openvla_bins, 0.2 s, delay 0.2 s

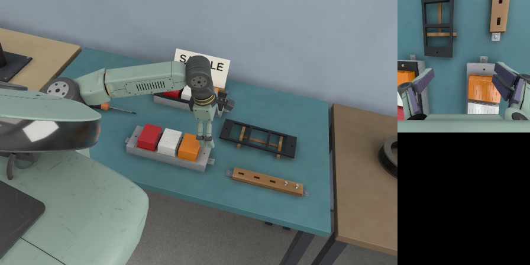R 41 -10 1148, 17 60 78, -24 79 -56, 116. Base. Camera 894, 10 -71 -70

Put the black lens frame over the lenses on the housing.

165 123 142 122 118 140 247 128 128 128
